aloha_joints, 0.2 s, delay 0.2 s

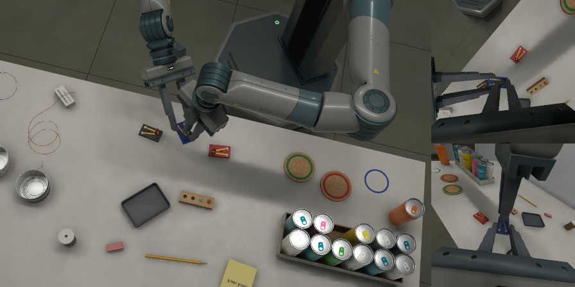R joints 86 -12 -98 60 -64 33 -43, 621 396 96, 1 80 -60, 99 9 13, 34. L joints 100 65 -98 101 91 -83 -124, 610 436 113, 13 -3 -99, -33 94 -7, 17. Torso joints 621. Camera 856 904 1305, -23 -32 -92, -92 37 10
[1.741, 1.131, -1.702, 1.766, 1.588, -1.451, -2.162, 0.13, 1.504, -0.208, -1.715, 1.046, -1.108, 0.569, -0.747, 0.26, 0.621]

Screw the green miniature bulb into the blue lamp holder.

[1.744, 1.132, -1.704, 1.763, 1.597, -1.450, -1.097, 0.13, 1.504, -0.208, -1.714, 1.046, -1.108, 0.569, -0.747, 0.00, 0.621]
